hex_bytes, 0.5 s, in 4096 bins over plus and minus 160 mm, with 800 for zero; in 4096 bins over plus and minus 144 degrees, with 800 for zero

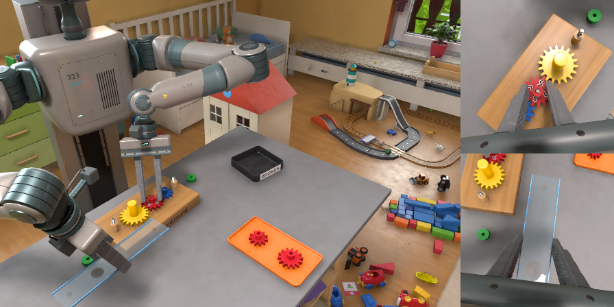R -246 613 531, 24 92 31, 79 0 -61, 53. L -222 670 797, 5 93 -37, -99 0 -13, 33. Base. Camera 738, 0 55 83, 100 1 0

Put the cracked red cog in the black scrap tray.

8008008008008008009EF8018008008007FD800D6A800800800
